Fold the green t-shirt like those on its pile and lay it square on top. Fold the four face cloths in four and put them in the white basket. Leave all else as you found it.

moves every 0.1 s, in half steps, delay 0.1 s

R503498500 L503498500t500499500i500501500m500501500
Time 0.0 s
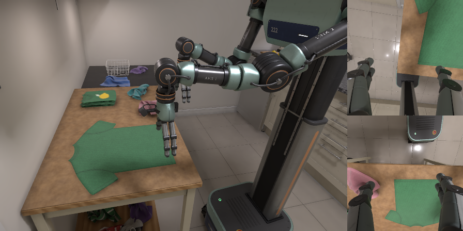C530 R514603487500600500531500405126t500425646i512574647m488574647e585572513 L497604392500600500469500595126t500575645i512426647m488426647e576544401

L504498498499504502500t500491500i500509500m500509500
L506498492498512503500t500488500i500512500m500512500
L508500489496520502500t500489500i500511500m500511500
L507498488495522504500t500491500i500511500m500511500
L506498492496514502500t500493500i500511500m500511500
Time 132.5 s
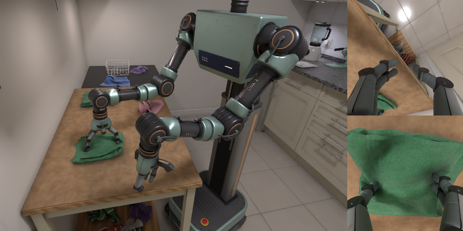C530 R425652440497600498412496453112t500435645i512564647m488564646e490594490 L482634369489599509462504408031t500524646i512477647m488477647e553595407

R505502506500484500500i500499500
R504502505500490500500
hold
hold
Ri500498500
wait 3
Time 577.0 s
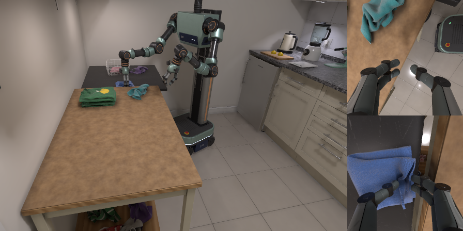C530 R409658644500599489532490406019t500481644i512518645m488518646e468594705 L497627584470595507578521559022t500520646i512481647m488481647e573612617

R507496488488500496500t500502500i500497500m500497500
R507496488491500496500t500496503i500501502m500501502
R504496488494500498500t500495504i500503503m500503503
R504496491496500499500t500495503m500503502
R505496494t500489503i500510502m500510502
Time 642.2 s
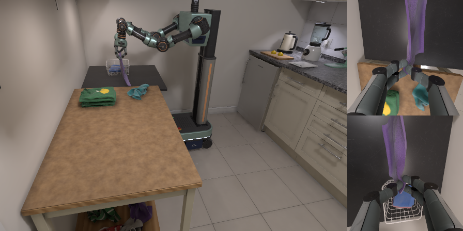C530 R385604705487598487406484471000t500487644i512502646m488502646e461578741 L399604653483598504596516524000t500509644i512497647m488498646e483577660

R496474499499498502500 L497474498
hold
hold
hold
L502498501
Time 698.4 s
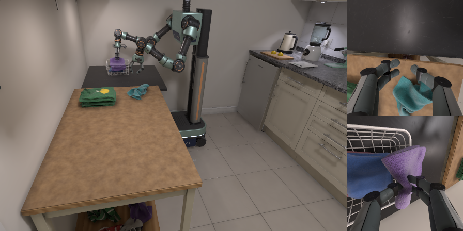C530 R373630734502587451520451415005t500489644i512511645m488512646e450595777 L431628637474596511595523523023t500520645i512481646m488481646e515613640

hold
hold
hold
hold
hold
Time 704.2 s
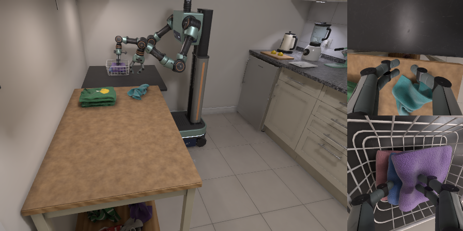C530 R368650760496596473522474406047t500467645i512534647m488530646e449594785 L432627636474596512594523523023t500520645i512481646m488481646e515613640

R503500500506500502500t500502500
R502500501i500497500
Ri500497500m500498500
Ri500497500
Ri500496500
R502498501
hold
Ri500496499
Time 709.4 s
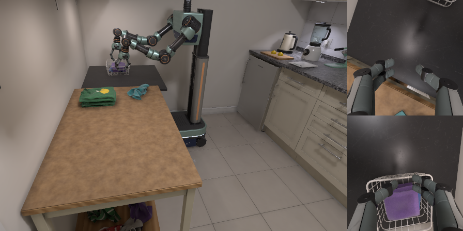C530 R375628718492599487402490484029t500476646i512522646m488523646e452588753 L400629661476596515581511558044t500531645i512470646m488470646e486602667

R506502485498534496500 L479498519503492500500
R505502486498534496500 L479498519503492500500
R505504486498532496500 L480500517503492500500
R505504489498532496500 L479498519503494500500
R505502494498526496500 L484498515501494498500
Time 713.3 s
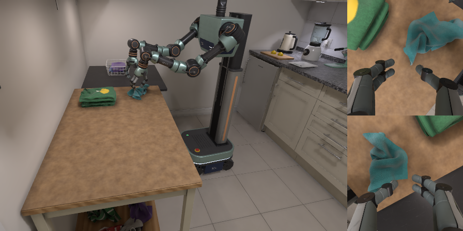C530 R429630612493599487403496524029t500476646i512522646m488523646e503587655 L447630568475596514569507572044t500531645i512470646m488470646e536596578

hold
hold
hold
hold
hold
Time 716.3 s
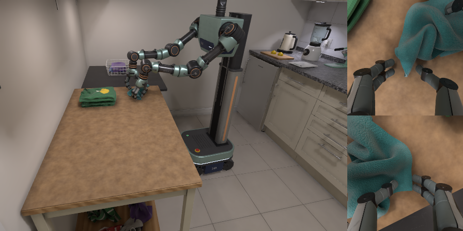C530 R430650610497599488404500526029t500476646i512522646m488523646e502586655 L447650574476596511563507577044t500531645i512470646m488470646e539600582

R503500502 L502502501
R504504501 L500502500
R503504500 L500502500
R503502500 L500504500
R502502501 L500504503
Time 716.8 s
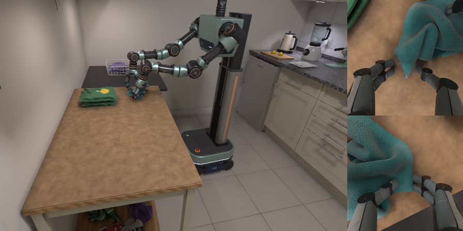C530 R430651610497599488404500526029t500476646i512522646m488523646e502586655 L446651574476596511563507577044t500531645i512470646m488470646e539599582

R503504502 L500502503
R502504501 L500504503
Lt500500501
L500504500
R502504501t500499500 Lt500501501
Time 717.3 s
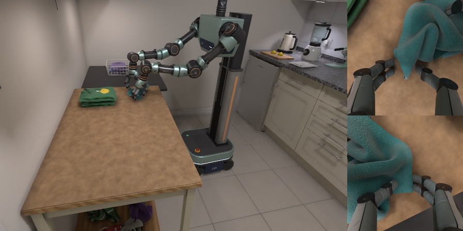C530 R430652610496599488404500526029t500476646i512522646m488523646e501585655 L446652574476596511563507577043t500530645i512470646m488470646e539599582

hold
hold
Rt500504500i500496500m500496500 Lt500495500i500505500m500505500
hold
R502504501500500503500
R502504501t500501500i500496500m500495500 L500504500t500495500i500505500m500504500
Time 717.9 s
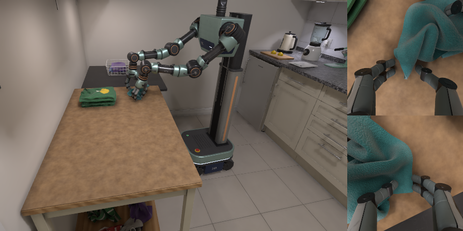C530 R430652610497599488404500526026t500477645i512520646m488521646e501584655 L446652574476596512563506577040t500530646i512473646m488473646e538599581

R502504501500500503500i500496500 Lt500495500i500505500m500504500
R502504501502500504500m500496500 Lt500495500m500504500
R502506501i500496500m500495500 Lt500494500i500505500m500504500
Ri500496500m500495500 Li500505500m500504500
R499506502500500503500i500496500m500495500 Lt500494499m500504500
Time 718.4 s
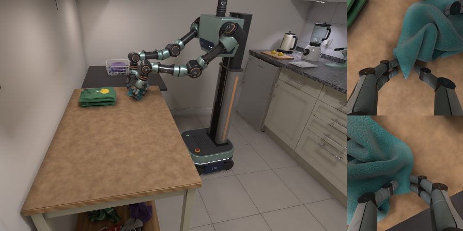C530 R430652610494599489404497526021t500477645i512515646m488516646e502586655 L446652574476596512563506577033t500528646i512479646m488478646e538599581

Ri500496500m500495500 L500504497496500502500t500493499i500505500m500504500
R502504501502500504500t500501500i500496500m500495500 Li500505500m500504500
Rt500501500i500496500m500495500 Lm500504500
Ri500496500m500495500 Lt500494499i500505500m500504500
Ri500496500m500495500 Lt500494500i500505500m500504500
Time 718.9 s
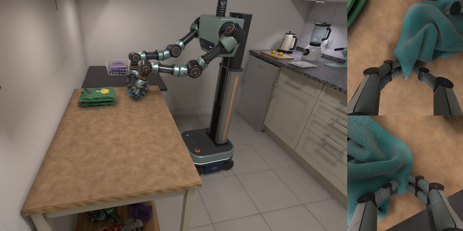C530 R430652610493599489404496526016t500477645i512510646m488510647e504588655 L446652574476596511563507577023t500525646i512486646m488484646e539599582

Ri500495500m500494500 Li500505500m500504500
Ri500495500m500494499 Lt500494500i500505500m500504500
Ri500495500m500493499 Lt500493499i500505500m500504500
Ri500495500 Lt500493499i500505500m500504500
R502506501t500506498i500496498m500494497 Lt500493499i500505500m500504500
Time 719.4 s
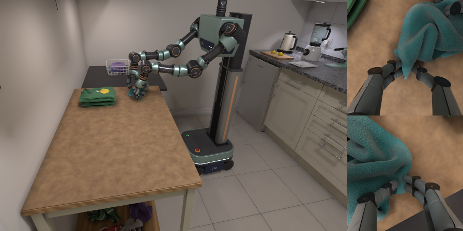C530 R430652610492599489404495526011t500476645i512504647m488505647e504588655 L446652574476596511563507577013t500521646i512492647m488489646e539599582

Rt500518494i500489494m500486493 L500504497t500494500i500505500m500505500
Rt500527489i500483490m500479488 Lt500495500i500505500
Rt500529487i500484490m500479487 Lt500495500m500504501
Rt500524489i500486492m500482490 Lt500494499m500504500
Lt500493499m500505500
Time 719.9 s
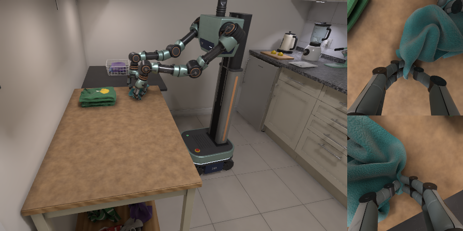C530 R430652610493599489404496526000t500482644i512498644m488499645e504588655 L446652574475596510563508577002t500514646i512497648m488494647e539599582

Rm500482490 Lt500495498i500505498m500503499
Lt500484493i500514494m500511495
Lt500475486i500521488m500519490
Lt500471483i500524486m500523488
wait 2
R500496503 L505498504
R500488503 L505492504
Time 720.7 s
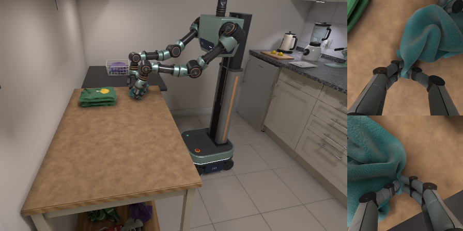C530 R430652610493599489404496526000t500482644i512498644m488499645e504588655 L446652573475596510563509577000t500510645i512498647m488496647e539599582

R500480503500500500500 L503480502
R502470501500498500500i500485492 L502470501500502500500t500479489i500519490m500517491
R503466502502492501500 L503466500500508500500t500485493i500515493m500513494
R504468505502488501500 L503468500500514497500t500488495i500512494m500510495
R501468508502486501500 L501468496498514496500
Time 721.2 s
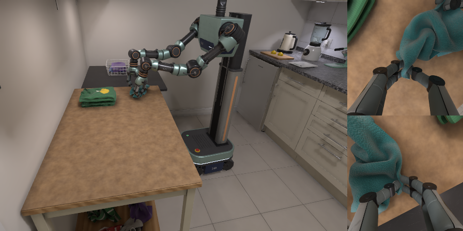C530 R430646610493599490403495522000t500482644i512497644m488499645e504588655 L446646574476597511566508574000t500510645i512497648m488496647e538599582

R500470510502484501500i500485491 L499472494498514496500
R501470513500484503500 L502472494500516497500
R501472513500486503500 L502472494500514497500
R501478513502490501500 L502478494500510497500
R502484511502492501500 L504486495498508499500
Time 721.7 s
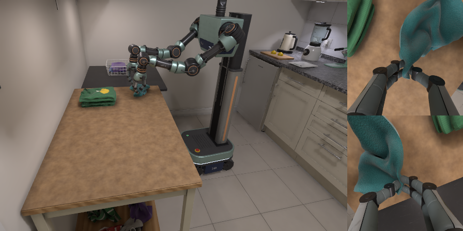C530 R429639613492599490401493509000t500482644i512497644m488499645e505589655 L446639572481597513576506565000t500511645i512497648m488495647e535595580

L502494497
hold
hold
hold
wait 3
R502488501500496500500 L503488500498504499500
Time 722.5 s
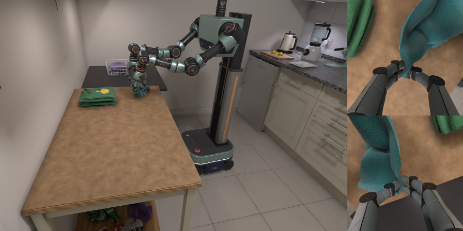C530 R429638614492599490400493506000t500482644i512497644m488498645e505589656 L446638572482597513578507563000t500511645i512497648m488495647e534594579

R502478504502492501500 L500478497496506499500
R501468506502488504500 L496468495491508499500
R499462504501484506500 L498460493488512499500
R498458506502482504500 L498456493488512499500
R498458506504482505500 L496456492488512499500
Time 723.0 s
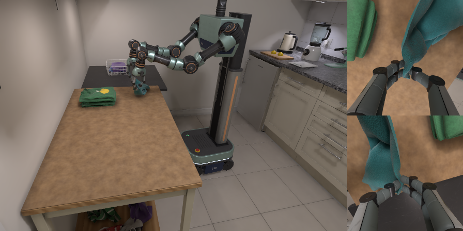C530 R429630615491599490401490496000t500482644i512498644m488498645e505589655 L445630570483598507582510556000t500511645i512497648m488495647e532591580

R498458506504484505500 L496458495488512499500
R498456503502484504500 L495456494488514499500
R498456503500486503500 L496456492493514500500
R496458505500488503500 L496458492497512500500
R493456502502490501500 L495456494498510499500
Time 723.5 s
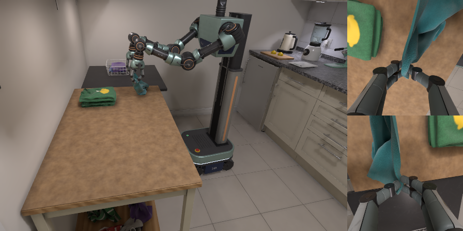C530 R427619616488599490403487481000t500483644i512498644m488498645e503586655 L443619568485599500589514544000t500511645i512497648m488495647e528586580

R492456501500490500500 L495456494500510500500
R490458500500490500500 L493456492500512500500
R492458501500490500500 L495458494500512500500
R490456500500490500500 L494458495500512500500
R490456500500492500500 L494456495500510500500
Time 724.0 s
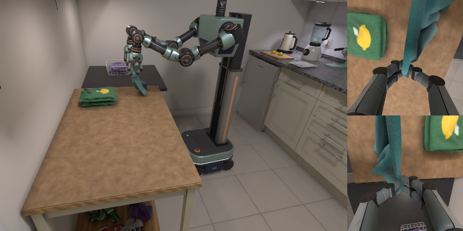C530 R424608616489599490405486472000t500483644i512498644m488498645e498580654 L441608566485599502593513535000t500511645i512497648m488495647e524579577

R492458501500494500500 L494456495500508500500
R492456501 L494456495
R491456499500498500500 L495456494500502500500
R491456499500498500500 L493456492500502500500t500484493i500515493m500513494
R490458500500496500500 L492456494t500482491i500517491m500515492
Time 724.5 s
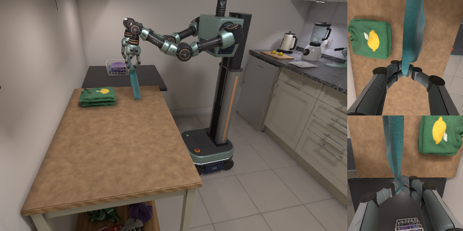C530 R421596615490599489406487468000t500483644i512498644m488498645e493571654 L438596565485599502595513529000t500511645i512497648m488495647e520570575

R492460501 L494458495502502501500t500479489i500519489m500517491
R494466501 L495466496t500477487i500521488m500519490
R497474500500498500500 L498476496500502500500t500475486i500523487m500521489
R499486502 L501486498t500474485i500524486m500522488
hold
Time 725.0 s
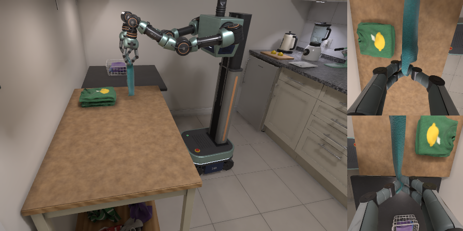C530 R419587615490599489407487466000t500483644i512498644m488498645e490562654 L436588564485599503595513528000t500510645i512497648m488496647e517561573

Lm500521488
hold
hold
hold
hold
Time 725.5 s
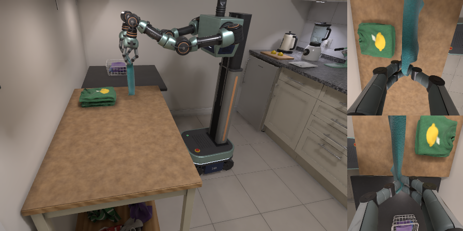C530 R418587615490599489407487466000t500483644i512498644m488498645e490561654 L436587564485599503595513528000t500510645i512497648m488496647e517561572

hold
hold
hold
hold
hold
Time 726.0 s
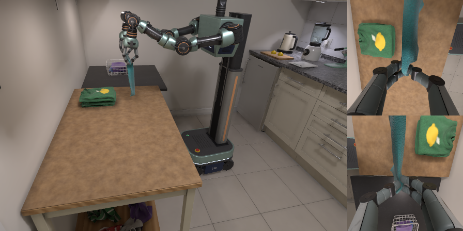C530 R418587615490599489407487466000t500483644i512498644m488498645e490561654 L436587564485599503595513528000t500510645i512497648m488496647e517561573

hold
hold
hold
hold
hold
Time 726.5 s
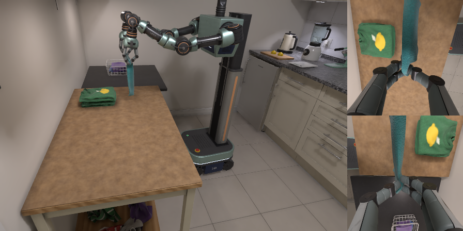C530 R418587615490599489407487466000t500483644i512498644m488498645e490561654 L436587564485599503595513528000t500510645i512497648m488496647e517561573

hold
hold
hold
hold
hold
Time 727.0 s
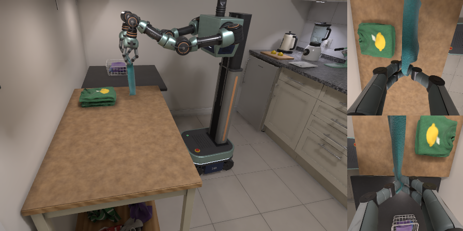C530 R418587615490599489407487466000t500483644i512498644m488498645e490561654 L436587564485599503595513528000t500510645i512497648m488496647e517561573

hold
hold
hold
hold
hold
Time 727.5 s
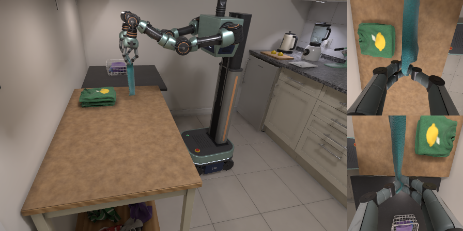C530 R418587615490599489407487466000t500483644i512498644m488498645e490561654 L436587564485599503595513528000t500510645i512497648m488496647e517561573

hold
hold
hold
hold
hold
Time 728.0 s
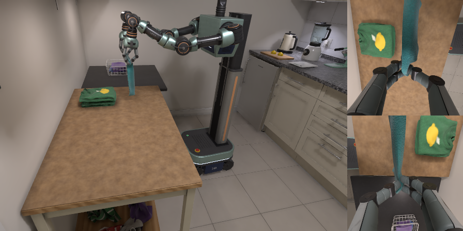C530 R418587615490599489407487466000t500483644i512498644m488498645e490561654 L436587564485599503595513528000t500510645i512497648m488496647e517561573

hold
hold
B499497500
B498489498
B496478496
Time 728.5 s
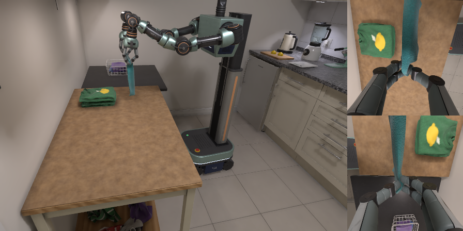C530 R418587615490599489407487466000t500483644i512498644m488498645e490561655 L435587564485599503595513527000t500510645i512497648m488496647e517561573

B494467495
B491457494
B489448492
B488442490
B488440490
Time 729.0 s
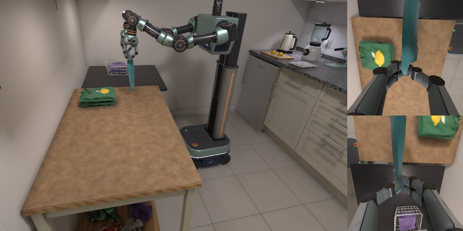C530 R415587642490599489406487468000t500483644i512498644m488498645e488561677 L431587591485599504596513525000t500510645i512497648m488496647e513561594

B488438490
B487437490
L504500498 B487438490
B488440490
B489445491
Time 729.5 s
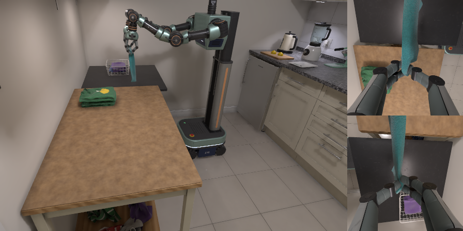C530 R411587685490599489405487472000t500483644i512498644m488498645e485561716 L425587633485599504597513521000t500510645i512497648m488496647e508561632

B490453492
R504500495502500501500 B492461493
B494470495
B496481497
B498492498
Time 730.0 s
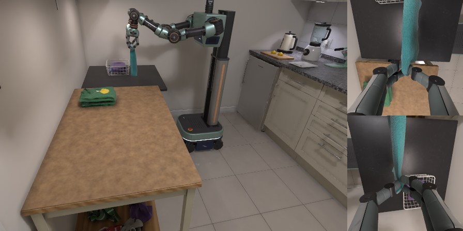C530 R410587713489599489404487474000t500483644i512497644m488498645e485561744 L422587660486599504597513519000t500510645i512497648m488496647e505561660

hold
hold
hold
hold
hold
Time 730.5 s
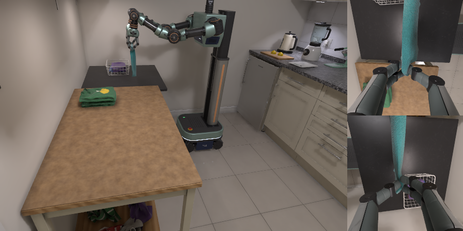C530 R410587713489599490404487474000t500483644i512497644m488498645e485561746 L422587660486599505597513519000t500510645i512497648m488496647e505561662

R505498504 L505498504
hold
R503498500
hold
hold
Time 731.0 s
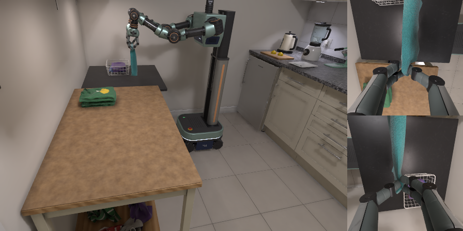C530 R410587713489599490404487474000t500483644i512497644m488498645e485561746 L422587661486599505597513519000t500510645i512497648m488496647e505561662

hold
hold
hold
hold
hold
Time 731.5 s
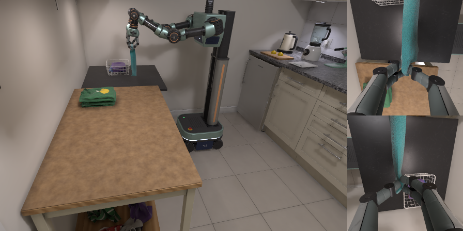C530 R410587713489599490404487474000t500483644i512497644m488498645e485561746 L422587661486599505597513519000t500510645i512497648m488496647e505561662

hold
hold
hold
hold
hold
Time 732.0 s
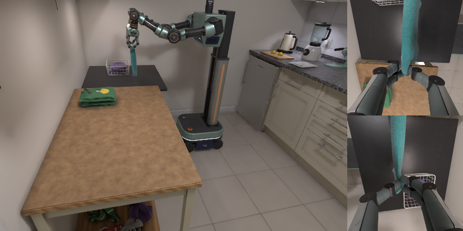C530 R410587713489599490404487474000t500483644i512497644m488498645e485561746 L422587661486599505597513519000t500510645i512497648m488496647e505561662

hold
hold
hold
hold
hold
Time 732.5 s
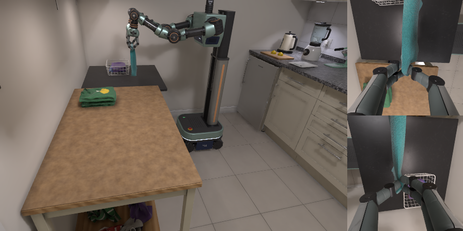C530 R410587713489599490404487474000t500483644i512497644m488498645e485561746 L422587661486599505597513519000t500510645i512497648m488496647e505561662

hold
hold
hold
hold
hold
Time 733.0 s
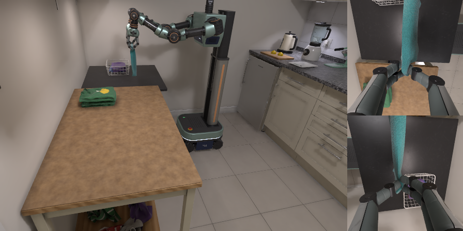C530 R410587713489599490404487474000t500483644i512497644m488498645e485561746 L422587661486599505597513519000t500510645i512497648m488496647e505561662

hold
hold
hold
hold
hold
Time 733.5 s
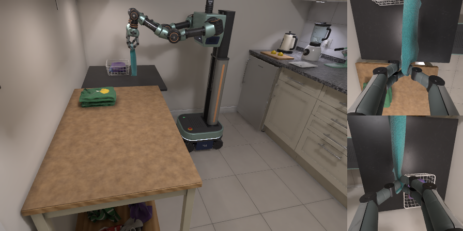C530 R410587713489599490404487474000t500483644i512497644m488498645e485561746 L422587661486599505597513519000t500510645i512497648m488496647e505561662

hold
hold
hold
hold
hold
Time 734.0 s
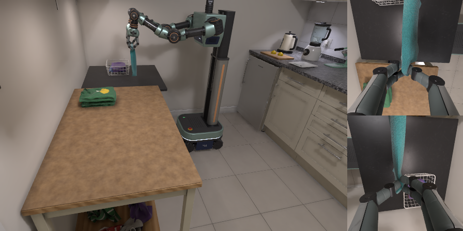C530 R410587713489599490404487474000t500483644i512497644m488498645e485561746 L422587661486599505597513519000t500510645i512497648m488496647e505561662

hold
hold
hold
hold
hold
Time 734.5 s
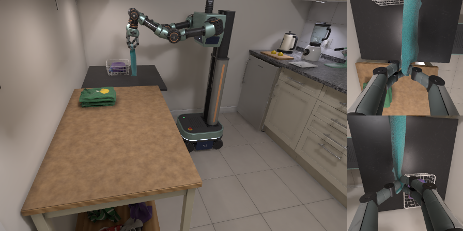C530 R410587713489599490404487474000t500483644i512497644m488498645e485561746 L422587661486599505597513519000t500510645i512497648m488496647e505561662

hold
hold
hold
hold
hold
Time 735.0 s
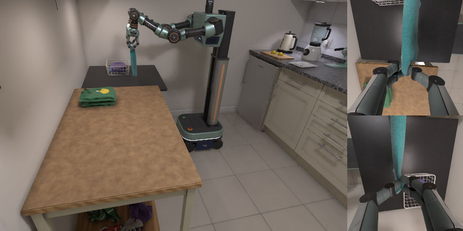C530 R410587713489599490404487474000t500483644i512497644m488498645e485561746 L422587661486599505597513519000t500510645i512497648m488496647e505561662

hold
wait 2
R504508501500498500500 L503506500
R504518501500496500500 L504514501
R504528501500494500500 L504524501
R504534501499494502500 L503530502
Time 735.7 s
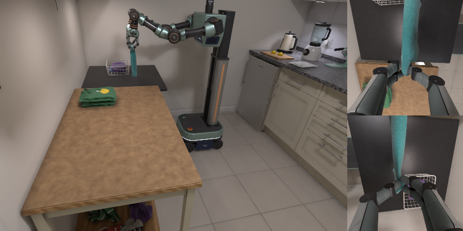C530 R410589713489599489405487473000t500483644i512497644m488498645e485562746 L422589661486599505597513519000t500510645i512497648m488496647e505561662

R506538502499492502500 L506534502499500502500
R509540501500492500500 L509536501
R515536503500490500500 L513532502t500476487i500522488m500519490
R519532504502490501500 L518530503t500480490i500519490m500516492
R525528506500490503500 L525528506t500481490i500518490
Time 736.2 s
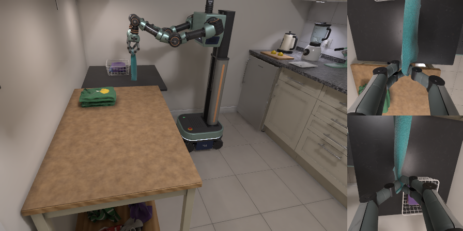C530 R412599713490599488407486466000t500483644i512498644m488498645e488570747 L423598661485599504597514519000t500510645i512497648m488496647e507569664

R530520507498490503500 L531520505503500502500t500480490i500519490
R536516509494492505500 L537516507509502509500t500481490i500518490
R537512510490494510500 L540512507511504515500t500480490i500519490
R542510511488496513500 L541510505513504517500t500478488i500521489m500518491
R542508511488498513500t500523489 L540508507513504517500t500475486i500523487m500520489
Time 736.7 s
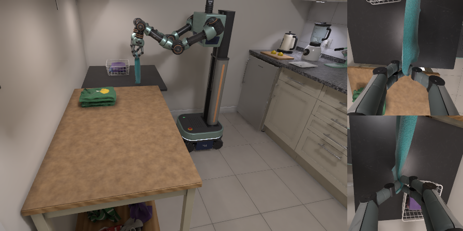C530 R419605715486598483411480460000t500483644i512498644m488498645e495584747 L431604663479597509596519518000t500510645i512497648m488496647e514584666

R539508511491498513500m500482489 L540508507514504515500t500474485i500524486m500521488
R537508510490496510500 L538508506514504515500
R537510510488496506500 L538510506512504511500
R537512510486496502500 L538512506511504508500
R535512510486494499500 L537510507510504507500
